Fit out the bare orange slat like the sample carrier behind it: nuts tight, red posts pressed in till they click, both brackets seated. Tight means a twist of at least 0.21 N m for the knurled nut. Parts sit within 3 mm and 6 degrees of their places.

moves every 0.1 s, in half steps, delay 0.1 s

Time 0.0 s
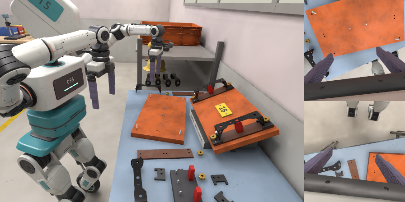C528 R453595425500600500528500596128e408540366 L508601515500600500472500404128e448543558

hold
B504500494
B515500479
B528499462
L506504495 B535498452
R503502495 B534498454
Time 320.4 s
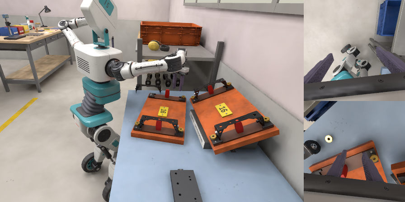C528 R551640562500600500583500444046e531570490 L402601648500600500598500521128e329550642

R481502527501426501500
R481500527501426501500
R481500527500424500500
R481502527500424500500
R480504528500426500500
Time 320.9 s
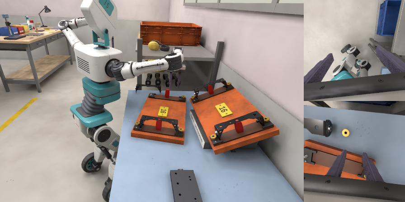C528 R546641570500600500599500513046e532571496 L402601648500600500598500521128e329551642

R480506528500426500500e503500524
R480508528501424501500e501496523
R480508528501424501500
R480514528500426500500
R480520528500428500500
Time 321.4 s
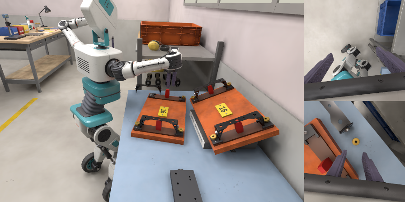C528 R540643577500600500566500575046e533572503 L402601648500600500598500521128e329550642

R483524523500438500500
R488524516500450500500
R492520509501464501500
R498514504501480501500
R500508500500492500500
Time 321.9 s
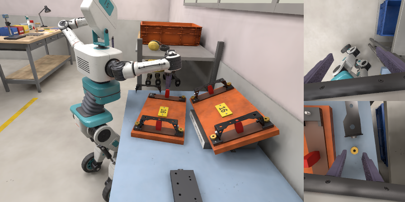C528 R537649581500600500530500595046e534575507 L402601648500600500598500521128e329550642

hold
hold
R501500499500500500500
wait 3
R500510500
R499522501
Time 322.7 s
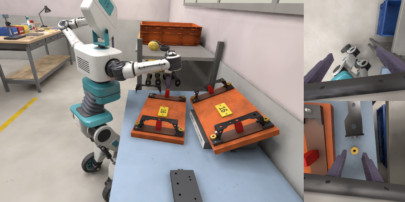C528 R537650581500600500529500596046e534575507 L402601648500600500598500521128e329550642

R499540501
R499548501
R500542500
R500528500e500502503
R500514500e500500500
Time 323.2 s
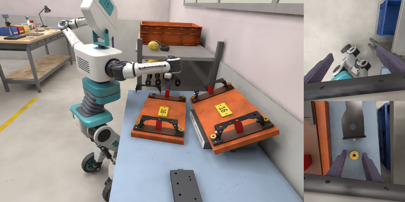C528 R537661581500600500529500596046e534579508 L402601648500600500598500521128e329551642

hold
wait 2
R500500500500500500460
R500500500500500500460
R500500500500500500460
hold
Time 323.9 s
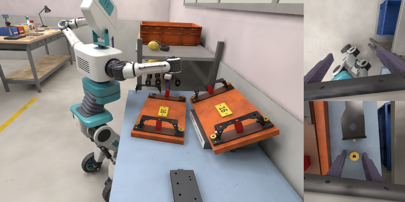C528 R537661581500600500529500596045e534579508 L402601648500600500598500521128e329550642

R500500500500500500460
R500500500500500500473
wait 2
R500496500
R500488500500498500500
R499468499500486500500
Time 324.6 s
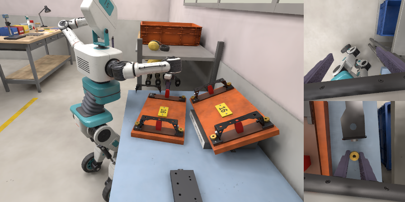C528 R537660581500600500528500596026e534579508 L402601648500600500598500521128e329550642

R497450497500474500500
R488434492500456500500
R478426484500438500500
R468434475500432500500
R459450469499430501500e493476474
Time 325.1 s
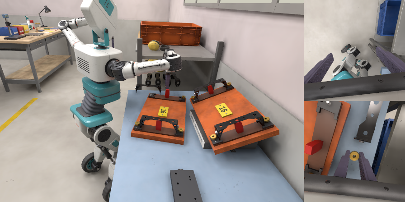C528 R533643578500600501482499598026e533574502 L402601648500600500598500521128e329550642

R453466464499430501500e493482471
R447478461499430501500
R446488460499430501500
R445496458499432501500
R442500455499432501500
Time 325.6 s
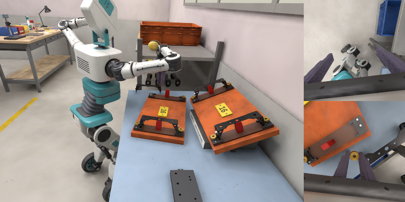C528 R518637567500600500425500566026e532572493 L402601648500600500598500521128e329551642

R441502454499436501500
R445504458499446501500
R454506466499456501500e496500480
R469510477499472501500
R484510488499486501500
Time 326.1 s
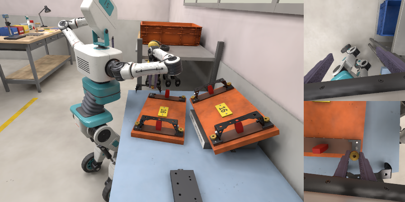C528 R505639557500600500403500525026e531574487 L402601648500600500598500521128e329551642

R493508495
R497502500500498500500
hold
R500500500
hold
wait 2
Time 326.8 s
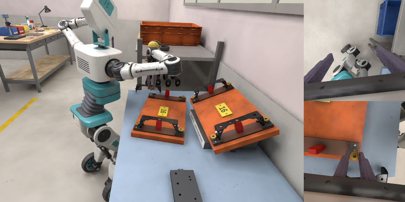C528 R504640557500600499402500522026e531574487 L402601648500600500598500521128e329551642

R500500500500494500500
R500502500500486500500
R501506501500476500500
R501510501500466500500
R500512500500462500500
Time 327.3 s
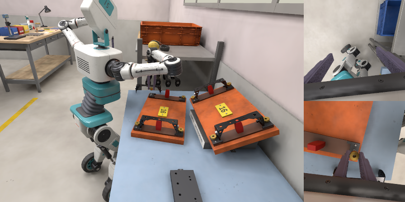C528 R504641557500600499400500504026e531575487 L402601648500600500598500521128e329551642

R500512500501464501500
R499518501501472501500
R500522500500482500500
R500520500499490499500
R500516500
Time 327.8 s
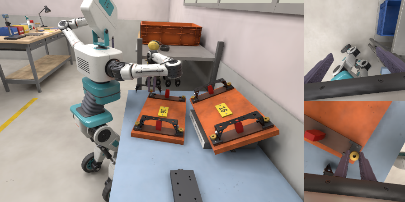C528 R504646557500600499402500482026e532578487 L402601648500600500598500521128e329551642

R500512500
R500508500e500496494
hold
hold
hold
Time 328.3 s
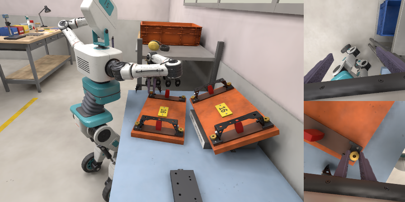C528 R504648557500600500402500481026e532578487 L402601648500600500598500521128e329550642

R500504500
R500506500500508500500
R500504500500546500500
R500504500500586500500
R500504500500606500500e499494499
R500504500500610500500
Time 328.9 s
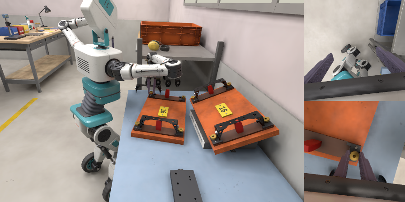C528 R504648557500600499403500525026e532578487 L402601648500600500598500521128e329551642

R500504500500610500500
R500504500500610500500
R500502500500610500500e499492499
R500502500500610500500
R500502500499610499500
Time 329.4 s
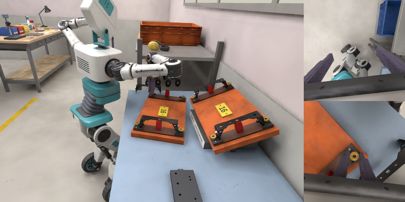C528 R504649557499600500472500596026e532576487 L402601648500600500598500521128e329550642

R501502499499608499500e500496500
R501502499500608500500
R501502499500608500500e497492500
R501502499499608499500
R501502499499608499500
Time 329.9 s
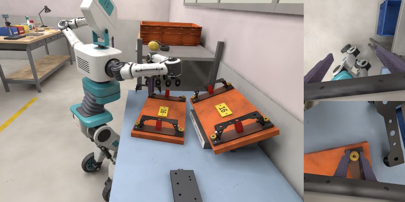C528 R504649557500600500568500573026e531575487 L402601648500600500598500521128e329550642

R501502499500608500500e497492500
R501502499500610500500
R500502497499610499500
R500502497499608499500
R500502497500608500500e497492500
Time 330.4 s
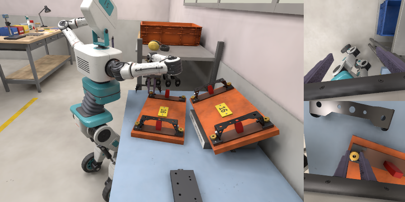C528 R504649557500600500598500479026e531574487 L402601648500600500598500521128e329550642

R499502499500608500500
R499502499499608499500
R499502499500608500500e497490505
R499502499500608500500
R499502499499608501500
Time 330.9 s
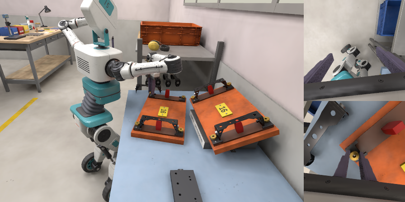C528 R504649557500600500532500405026e531571487 L402601648500600500598500521128e329550642

R499502499499608501500
R499502499500608500500e496486504
R499502499500608500500
R500502500500602500510
R500502500500564500509
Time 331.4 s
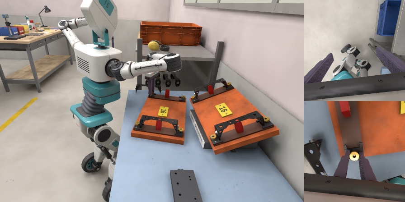C528 R504649557500600500436500423026e530569487 L402601648500600500598500521128e329550642

R500502500499522501500
R500502500499504501500
hold
hold
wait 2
R500498500500454500500
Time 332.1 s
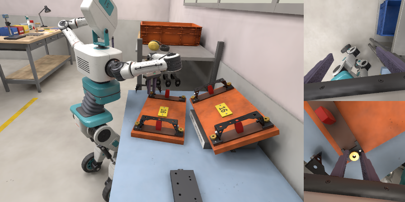C528 R504649557500600500422499437035e530569487 L402601648500600500598500521128e329550642

R500498500500408500500
R500500500500394500500e501504499
R500502500500392500500
R500500500500392500500
R500500500501392501500e500506497
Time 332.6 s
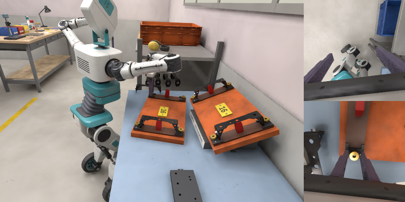C528 R504649557500600499497499400035e531571488 L402601648500600500598500521128e329551642

R500500500501392501500
R500500500500392500500
R500500500500392500500e501504501
R500500500500392500500
R500500500500392500500
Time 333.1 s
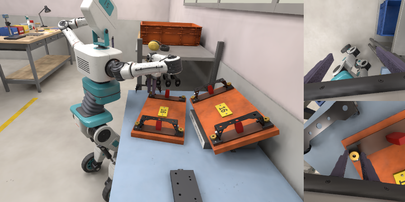C528 R504649557500600500584500445035e531573487 L402601648500600500598500521128e329550642

R500500500501392501500
R500500500501392501500e499502499
R500500500500392500500
R499500501500390500500
R500502500500390500500
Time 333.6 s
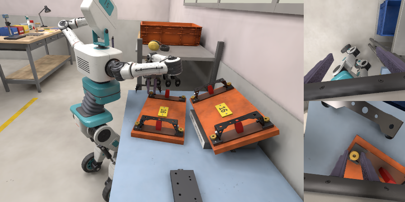C528 R504649557500600500590500544035e531575487 L402601648500600500598500521128e329550642

R501500499500392500500e500504500
R500500500500392500500
R500500500500392500500
R500500500499392501500e501502501
R500500500499392501500
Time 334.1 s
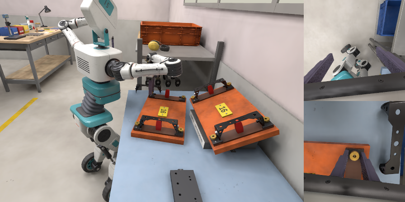C528 R504649557500600500508500600035e532576487 L402601648500600500598500521128e329550642

R500500500500392500500
R500500500500392500500
R500500500500392500500e500500500
R500500500500392500500
R500500500500392500500
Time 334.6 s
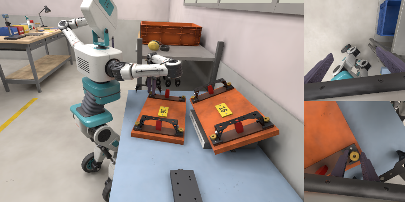C528 R504649557500600500419500558035e532578487 L402601648500600500598500521128e329551642

R500500500500392500500
R500500500500400500465e500498500
R500500500500438500500
R500498500500488500500
R500498500500544500500
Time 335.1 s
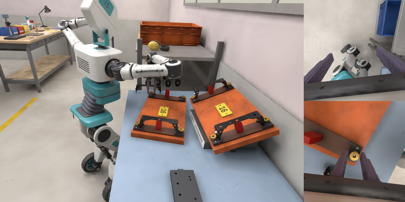C528 R504649557500600500401500484035e532578487 L402601648500600500598500521128e329551642

R501500501500588500500
R500500500500606500500
R500500500500608500500e499494501
R500500500500608500500
R501500501500608500500
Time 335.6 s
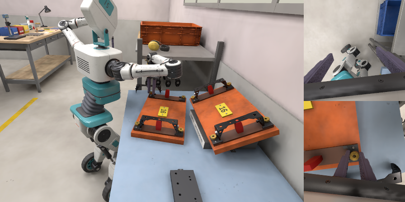C528 R504649557500600500423500564026e532578487 L402601648500600500598500521128e329550642

R501500501500610500500e499492501
R500500500499610499500
R500500500499608499500
R501498499500608500500e496488501
R501498499500608500500
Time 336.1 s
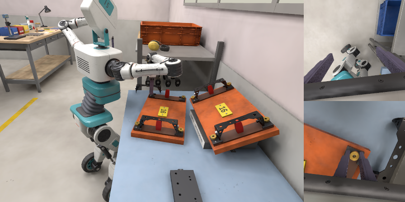C528 R504649557500600500515500599026e532576487 L402601648500600500598500521128e329551642

R501498499499608499500
R501498499499608499500
R501498499500610500500e497492500
R501498499500610500500
R501498499499608499500
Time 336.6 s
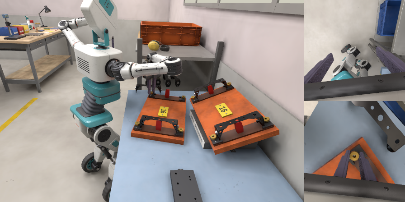C528 R504649557500600500593500537026e531574487 L402601648500600500598500521128e329551642

R501498499499608499500
R500498500500608500500e497488500
R500498500500610500500
R499498499499610499500
R499498499499608499500
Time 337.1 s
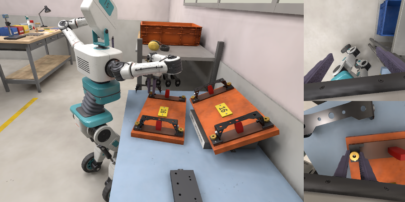C528 R504649557500600500579500439026e531573487 L402601648500600500598500521128e329550642

R499498499500608500500e497488500
R499498499500608500500
R500498500499608499500
R500498500500608500500
R500498500500608500500e496488501
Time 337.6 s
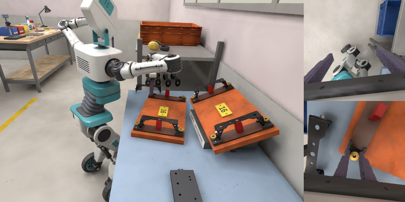C528 R504649557500600500489500401026e531571487 L402601648500600500598500521128e329550642

R500498500500608500500
R500498500500602500510
R500498500500564500509
R500498500500524500500
hold
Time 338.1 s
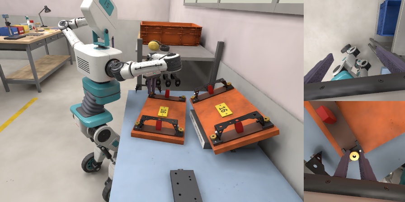C528 R504649557500600500421500439026e530569487 L402601648500600500598500521128e329551642

hold
hold
hold
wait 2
R500500500500454500500
R500500500500408500500e500500503
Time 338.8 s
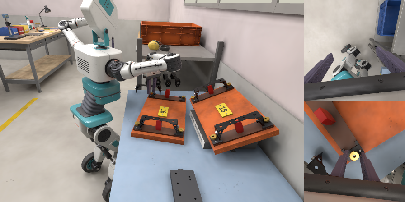C528 R504649557500600500430500429035e530570487 L402601648500600500598500521128e329551642

R500500500500392500500
R500500500500392500500
R500500500500392500500
R500500500500390500500e501504501
R500500500500390500500
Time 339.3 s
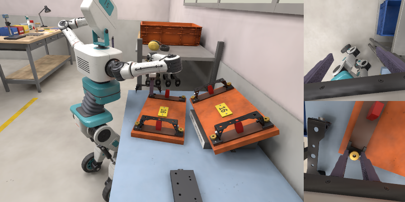C528 R504649557500600500525500403035e531571487 L402601648500600500598500521128e329550642

R500500500500392500500
R500500500500392500500
R500500500500390500500e500502500
R500500500500390500500
R500500500500392500500
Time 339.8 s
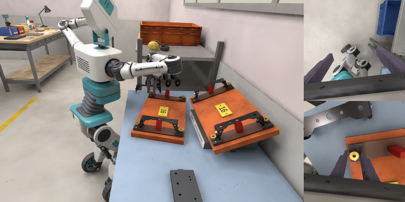C528 R504649557500600500596500473035e531573487 L402601648500600500598500521128e329551642

R500500500500392500500
R500500500499392501500e501502501
R500500500499392501500
R500500500500392500500
R500500500501390501500e500506497
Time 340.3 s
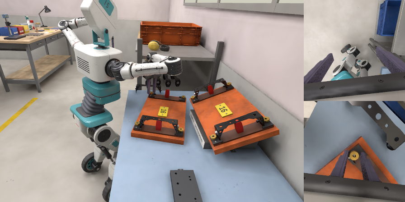C528 R504649557500600500573500568035e532575487 L402601648500600500598500521128e329550642

R500500500501390501500
R500500500500392500500
R500500500500392500500e500502503
R500500500500392500500
R500500500500392500500
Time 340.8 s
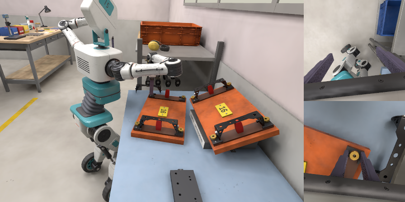C528 R504649557500600500478500598035e532576487 L402601648500600500598500521128e329551642

R500500500500390500500
R500500500500390500500e500500503
R500500500500392500500
R500500500500392500500
R500500500500392500500
